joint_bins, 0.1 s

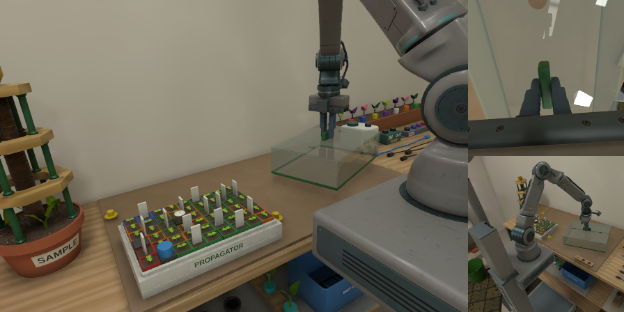R joints -9 36 -38 113 33 42 24, 498 -164 935, 1 -1 -100, -96 -30 -1, 14. Torso joints 557. Camera -148 527 1206, 83 -45 -34, -50 -86 -7

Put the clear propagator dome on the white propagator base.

112 122 120 133 126 130 139 20 128
